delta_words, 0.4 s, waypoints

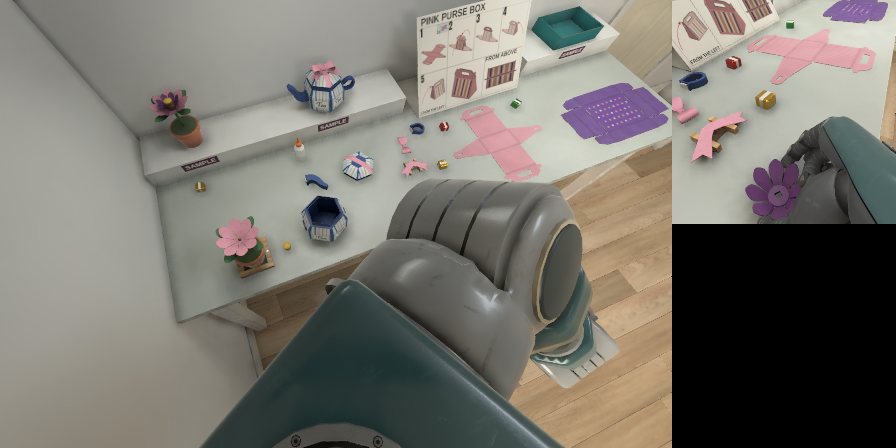R 264 781 447, -32 79 52, 86 0 52, 34, tips 15 12 125, 15 79 126, 6 44 72, -10 40 64, -21 39 58. Base. Head -50 65. Camera 804, 0 91 42, 100 0 0

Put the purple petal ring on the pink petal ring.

R left 28 up 45 near 10 ccw 2 close 3t500502500i500498500m500500500r500500500l500500500 B500500500
